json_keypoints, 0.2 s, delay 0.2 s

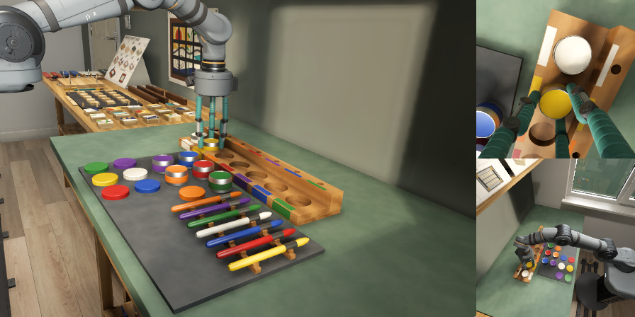R 692 129 843, 0 1 -100, 52 85 1, 50. Base. Camera 183 -732 1158, 54 77 -34, 83 -56 5
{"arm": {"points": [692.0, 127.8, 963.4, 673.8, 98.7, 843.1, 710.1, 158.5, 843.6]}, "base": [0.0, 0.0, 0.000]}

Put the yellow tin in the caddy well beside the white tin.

{"arm": {"points": [691.6, 127.9, 960.8, 670.6, 93.7, 840.5, 713.2, 163.8, 841.1]}}
